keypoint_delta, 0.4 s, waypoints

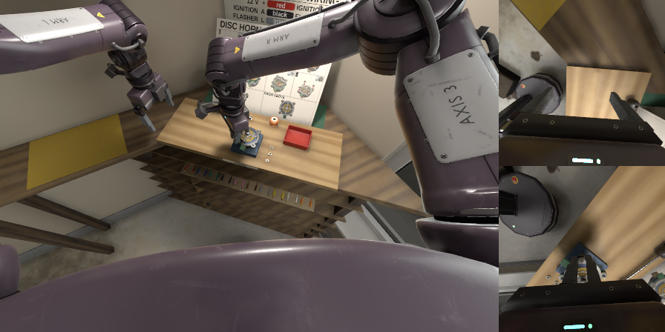R -46 511 407, 0 100 0, -46 0 89, 15. L -296 476 476, 0 100 0, 31 0 95, 110. Base. Camera 590, 0 86 50, 100 0 0

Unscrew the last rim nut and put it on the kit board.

R501500499469500499528500502 L500500500 B500500500
